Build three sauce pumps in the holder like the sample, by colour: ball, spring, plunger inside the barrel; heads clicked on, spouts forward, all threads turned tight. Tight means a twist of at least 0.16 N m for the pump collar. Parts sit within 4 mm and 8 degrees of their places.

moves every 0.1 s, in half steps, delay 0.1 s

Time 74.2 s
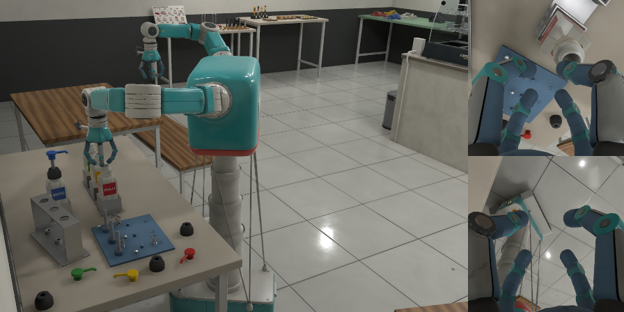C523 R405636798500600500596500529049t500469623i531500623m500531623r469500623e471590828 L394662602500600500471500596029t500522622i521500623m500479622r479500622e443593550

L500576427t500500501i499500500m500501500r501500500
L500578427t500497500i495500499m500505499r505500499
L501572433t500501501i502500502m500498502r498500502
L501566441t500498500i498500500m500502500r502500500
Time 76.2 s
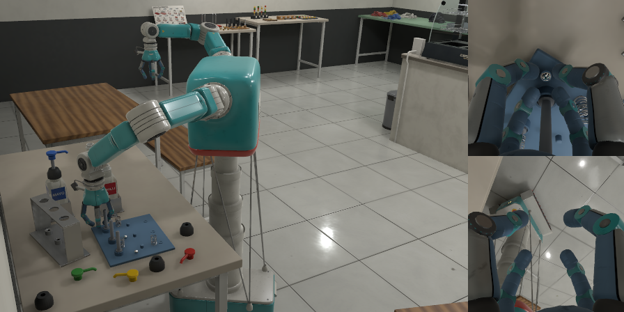C523 R405636798500600500596500529049t500469623i531500623m500531623r469500623e471590828 L395703577500600500471500596023t500518623i518500623m500482623r482500623e445606546

L502514498
hold
hold
Li500500501
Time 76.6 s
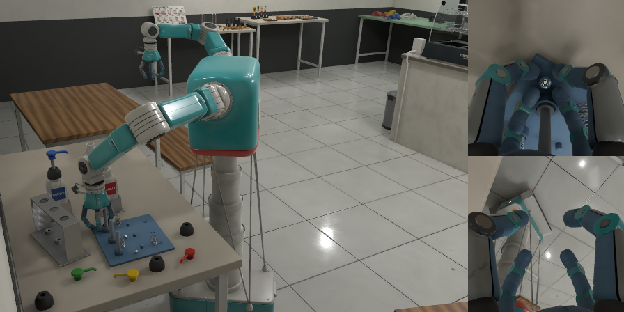C523 R405636798500600499596500529049t500469623i531500623m500531623r469500623e471590828 L395705577500600500471500596023t500518623i518500623m500482623r482500623e444608547

Lt500496500i497500501m500503501r503500501
L500502498500502500500t500495500i496500500m500504500
L502498498t500499500i496500500m500505500r504500500
L502500498500502500500t500501499i495500500m500505500r505500500
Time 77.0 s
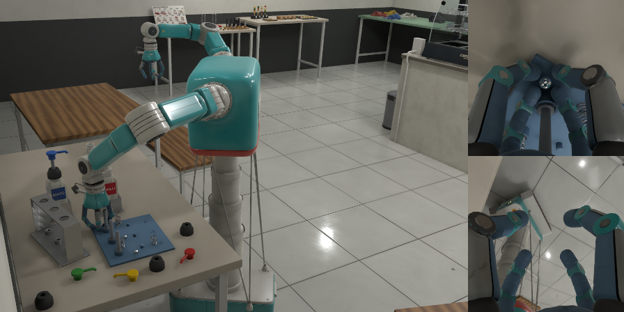C523 R405636798500600500596500529049t500469623i531500623m500531623r469500623e471590828 L395705577500600500472500596020t500517624i516500623m500484623r484500623e444608547

Lt500501499i495500500m500505500r505500500
Lm500505500r504500500
Li495500500m500505500r505500500
Li499500500m500505500r501500500
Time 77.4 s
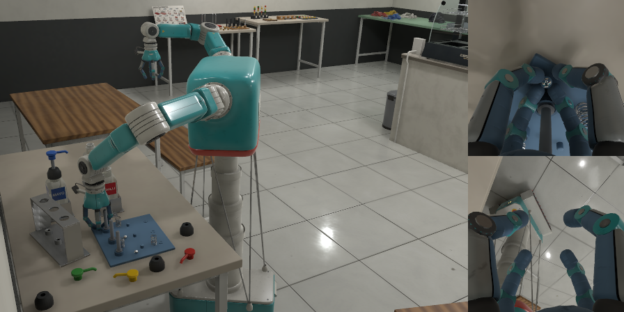C523 R405636798500600500596500529049t500469623i531500623m500531623r469500623e471590828 L395705577500600500472500596016t500518623i512500623m500489623r488500623e444608547

Lt500497498i495500497m500505497r505500497
Lt500494498i491500495m500508495r509500495
L500500500500498500500t500495498i494500496m500504496r506500496
L502498500500496500500t500498500i501500499m500497500r499500499
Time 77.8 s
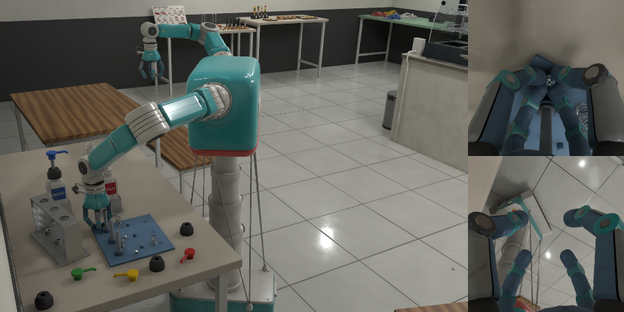C523 R405636798500600500596500529049t500469623i531500623m500531623r469500623e471590828 L395706577500600500472500596009t500516622i510500622m500493621r490500622e444608547

L501498504t500501501i506500501m500491502r494500501
L498498508500500500500i507500501m500490502r493500501
Li506500501r494500501
L499498504t500500501i500500501m500502501r500500501
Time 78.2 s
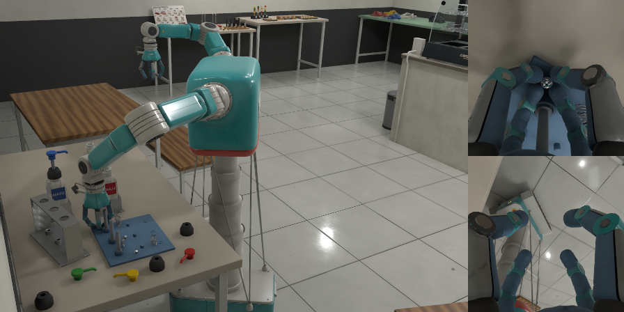C523 R405636798500600500596500529049t500469623i531500623m500531623r469500623e471590828 L395705578500600500471500596016t500516623i514500623m500486623r486500622e444608547

L502498500500502500500t500496501i497500501r503500501
L502498500t500495500
L500500500500502500500t500494500i495500500m500506500r505500500
L500500500t500497500i494500500m500506500r506500500
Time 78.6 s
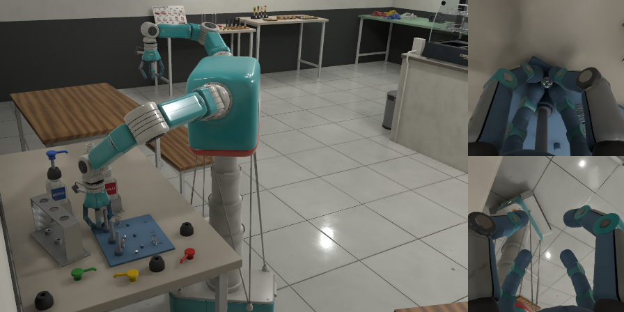C523 R405636798500600500596500529049t500469623i531500623m500531623r469500623e471590828 L395705578500600500472500596011t500513624i513500624m500488624r487500623e444608547

Lt500499500i494500500m500502500r506500500
Lt500496498i497500498m500504498r503500498
Lt500492496i491500494m500510494r509500494
Lt500489494i486500491m500515491r514500491
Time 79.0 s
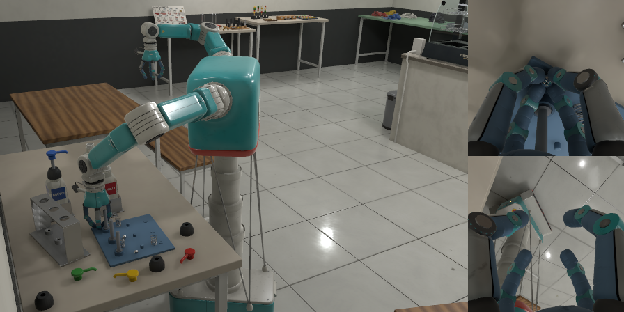C523 R405636798500600500596500529049t500469623i531500623m500531623r469500623e471590828 L395705578500600500472500596009t500512624i511500624m500490624r489500624e444608547

Lt500488494i484500491m500517490r516500491
L502490498i485500491
L502476498
L500450500
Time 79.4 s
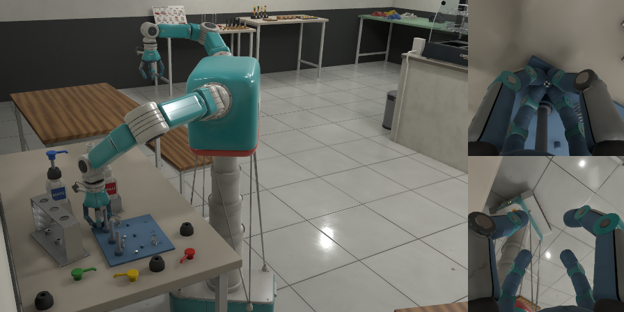C523 R405636798500600500596500529049t500469623i531500623m500531623r469500623e471590828 L395704578500600500472500596006t500511624i510500623m500491623r490500623e444608547

L500426502
L498408508
L495400515
L489406537
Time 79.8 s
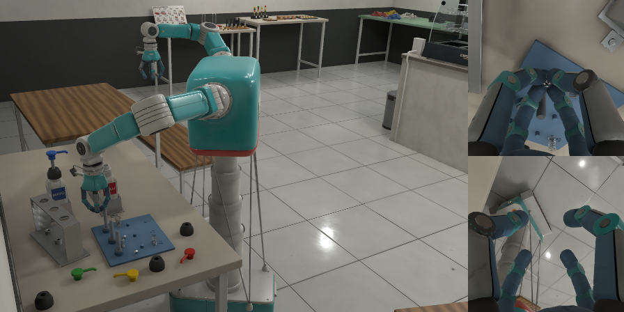C523 R405636798500600500596500529049t500469623i531500623m500531623r469500623e471590828 L394688579499600499472501596006t500511624i510500623m500491623r490500623e449601545

L483414558e481476513
R500498500 L477424575e464484519
L474432582e452490525
L472444588e440492535
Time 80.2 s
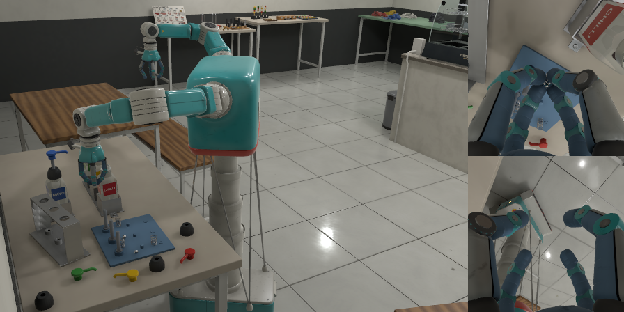C523 R405636798500600500596500529049t500469623i531500623m500531623r469500623e471590828 L390670592500600499473501596006t500511624i510500623m500491623r490500623e446596547

L469456594
L468468600502498500500
L468476602
L468482600
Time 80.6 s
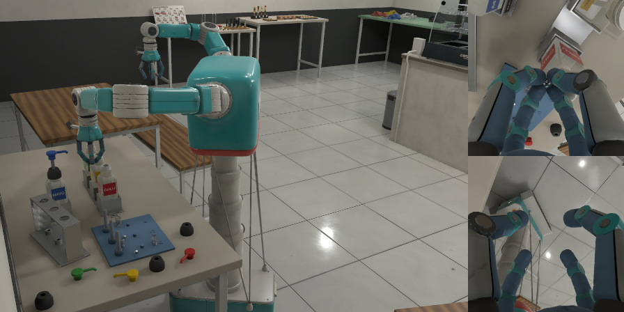C523 R405636798500600500596500529049t500469623i531500623m500531623r469500623e471590828 L384662613500600500472500596006t500511624i510500623m500491623r490500623e432595556

L468482602
L469484604e436498577
L469484604e441494584
L468484600
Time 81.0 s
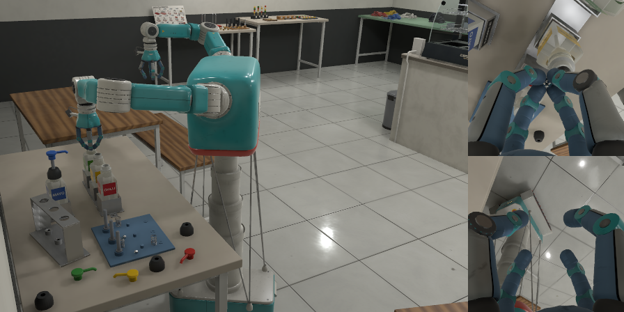C523 R405636798500600500596500529049t500469623i531500623m500531623r469500623e471590828 L377659635500600500472500596006t500511624i510500623m500491623r490500623e417596572

L469482598
L474486589
L479490573
L487502546
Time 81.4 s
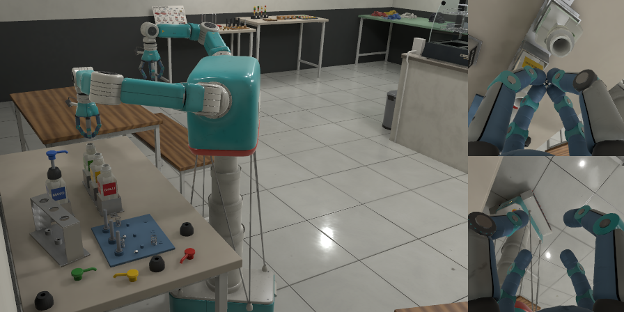C523 R405636798500600500596500529049t500469623i531500623m500531623r469500623e471590828 L371656655500600500472500596006t500511624i510500623m500491623r490500623e407596590

L494512521
L499512506
hold
hold
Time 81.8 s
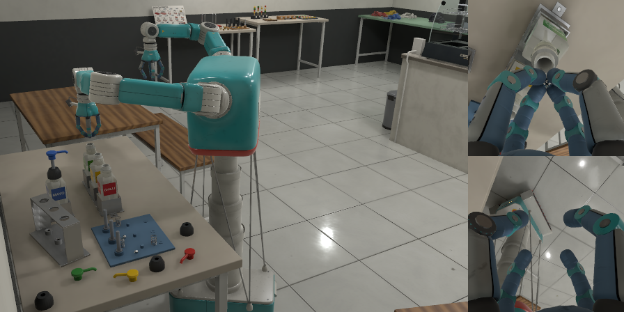C523 R405636798500600500596500529049t500469623i531500623m500531623r469500623e471590828 L369658660500600500472500596006t500511624i510500623m500491623r490500623e405597597

hold
L502504498
L503510496
L501518496
L501522496
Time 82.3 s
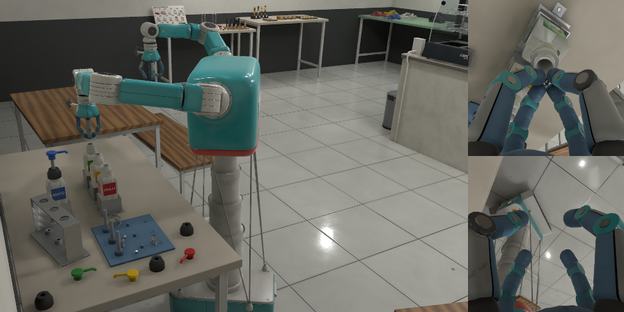C523 R405636798500600500596500529049t500469623i531500623m500531623r469500623e471590828 L369660660500600500472500596006t500511624i510500623m500491623r490500623e405598597

L502520498
L502514498i486500492m499516490r515500491
hold
hold
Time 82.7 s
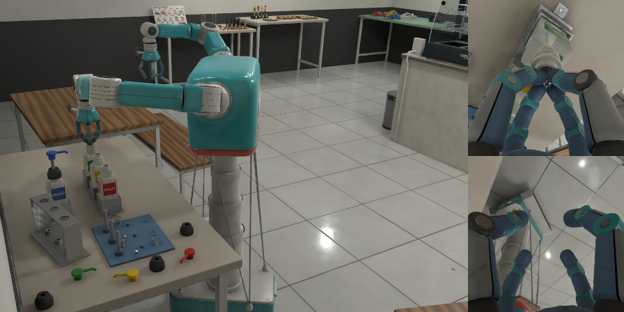C523 R405636798500600500596500529049t500469623i531500623m500531623r469500623e471590828 L369664659500600500472500596006t500511624i510500623m500491623r490500623e404600596

hold
Lt500494497i493500496m500508496r508500496
L502498500500502500500t500499500i499500500m500500501r501500500
L502498500500500500500t500502500i501500500m500499500r498500500
L502496500t500503500i503500500m500498500r497500500
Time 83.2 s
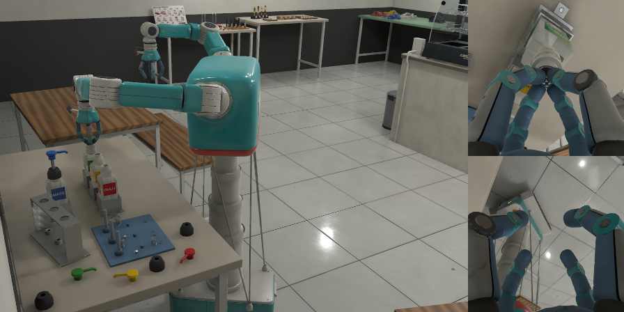C523 R405636798500600500596500529049t500469623i531500623m500531623r469500623e471590828 L369665659500600500473500596009t500512624i511500624m500490624r489500624e404601596

L502484498t500504499i504500499m500497499r497500499
L505472493t500499499i499500499m500501499r501500499
L515470476t500503500i504500500m500495500r497500500
L525474456t500503500i504500500m500495500r496500500
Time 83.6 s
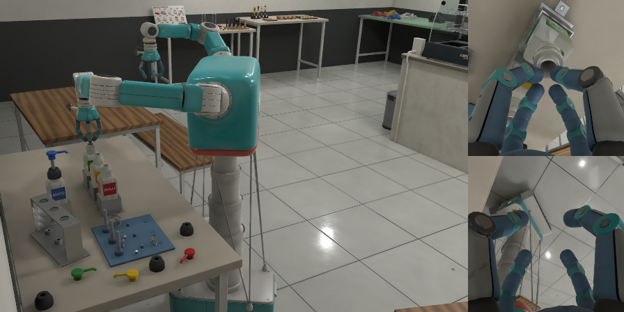C523 R405636798500600500596500529049t500469623i531500623m500531623r469500623e471590828 L370661658500600500472500596012t500514623i513500623m500488623r487500623e405599595

L538482432500502500500
L548492414500504500500t500502500i504500500m500496500r497500500
L551496406
L553498406500502498500t500501500m500498500r498500501
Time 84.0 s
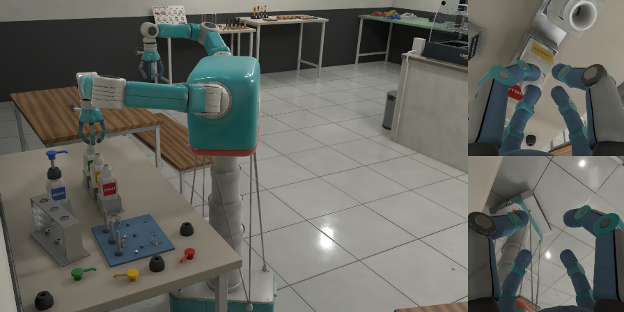C523 R405636798500600500596500529049t500469623i531500623m500531623r469500623e471590828 L378659642500600500474500596021t500517623i517500623m500483623r483500623e411596581

L553498406500504498500r499500500e565486419
L553498406t500502500i501500500m500498500r498500500
L553496405500502500500
L553500405500504500500i502500500r498500500
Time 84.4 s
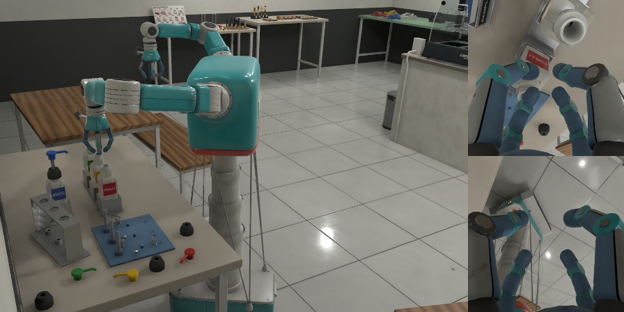C523 R405636798500600499596500529049t500469623i531500623m500531623r469500623e471590828 L389659622500600500475500597024t500519623i518500623m500481623r482500623e425594563

L551510406
L548524410498502500500t500501500m500499500
L547542417498502500500
L543558425500504500500i501500500m500499500r499500500
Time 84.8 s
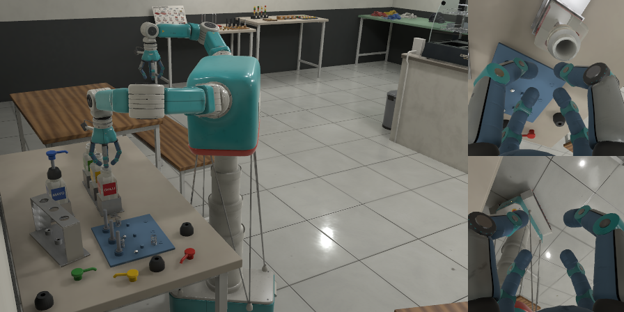C523 R405636798500600500596500529049t500469623i531500623m500531623r469500623e471590828 L399663602500600500477500597026t500520624i520500623m500480623r480500623e444593549

L538568430
L536572434498502500500t500501500m500499500r499500500
L532570441498502500500
L528562450500502500500
